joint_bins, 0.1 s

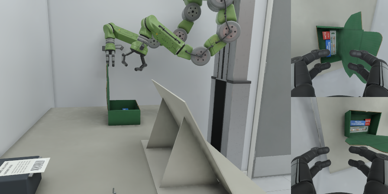R joints 9 26 41 44 138 147 27, 617 -213 285, 0 29 -96, 0 96 29, 43, tips 18 -30 131, 18 29 131, -18 29 131, -18 -30 131. L joints -18 -17 53 93 124 132 -34, 508 93 287, 40 0 -91, 91 1 40, 44, tips 18 30 130, 18 -30 131, -18 -30 131, -18 29 131. Torso joints 830. Base. Camera 594 1236 364, -14 -97 -20, -99 14 1

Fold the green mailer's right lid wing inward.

128 128 128 128 128 128 128 89 128 128 128 128 128 128 128 128 128 128 128 128 128 128 128 128 128 128 128 88 128 128 128 128 128 128 128 128 128 128 128 128 127 128 128 128
